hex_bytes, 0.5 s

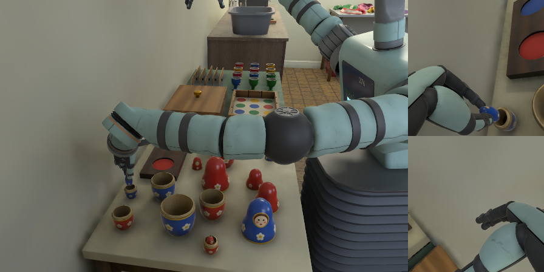R 3 103 980, 0 100 0, -100 0 1, 81, tips 13 -10 103, 18 89 104, 3 90 105. L -192 436 596, 0 100 0, 57 0 -82, 3, tips 13 -27 105, 14 -49 106, 6 -37 60. Base. Camera 508, -1 49 87, 100 1 0

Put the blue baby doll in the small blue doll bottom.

80080080080080080000080080080080080080080080080080F7F5804800800800FFF800800800800800800800800800800800800
